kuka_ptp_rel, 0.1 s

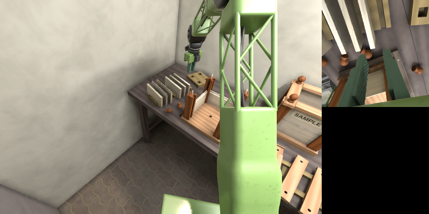R joints -11 39 91 0 50 -36, 898 159 187, 0 0 -100, 73 -68 0, 26. Torso joints 560. Base. Camera 20 208 723, 69 12 -71, 17 -99 0

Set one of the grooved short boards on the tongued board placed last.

PTP_REL {A1 -0.71, A2 1.35, A3 -1.16, A4 -0.18, A5 -0.38, A6 1.47}
GRIP(24.1)
